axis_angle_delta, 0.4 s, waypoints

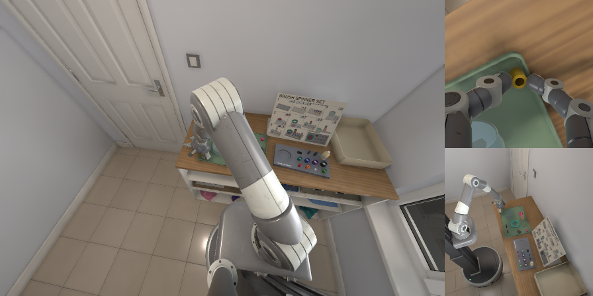R 504 370 896, 11 17 -98, 54 82 20, 16, tips 0 -20 176, 30 122 160, 0 19 179, -30 125 157. Base. Camera 10 166 1723, 56 7 -83, 13 -99 0

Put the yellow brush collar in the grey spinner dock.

position: 0.0 0.0 0.2; gripper: 0.0; thumb: 0.0 0.9 -0.3; index: 0.0 -0.6 0.5; middle: 0.0 -1.5 -0.6; ring: 0.0 -0.7 0.6
base: 0.0 0.0 0.0
